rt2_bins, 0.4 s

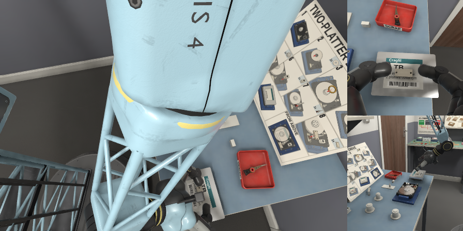R 554 104 86, 66 23 -71, 33 -95 0, 44, tips 0 -35 158, 30 125 157, 0 33 160, -30 122 160. Camera 473 103 658, -4 37 -93, 99 10 -1

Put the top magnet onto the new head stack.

0 128 128 122 128 128 128 181 128 128 128 128 128 128 128 128 128 128 128 128
